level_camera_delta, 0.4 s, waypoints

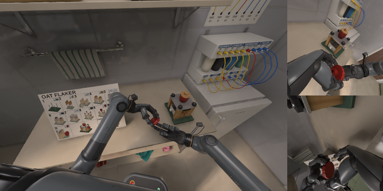R 90 500 248, -86 -46 22, -35 85 40, 77, tips 17 -1 124, 28 93 125, 6 93 125, -13 40 66. L 55 478 267, 62 51 -60, -45 -40 -80, 49, tips 17 -12 124, 26 -77 125, 6 -78 124, -14 -43 57. Base. Camera 648, 0 73 68, 100 0 0

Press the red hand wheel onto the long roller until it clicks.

R478488514501499500489t500505500i500496500m500492500r500500499 L499500500500500500486t503470494i499516497m500515496r500500500 B500500500
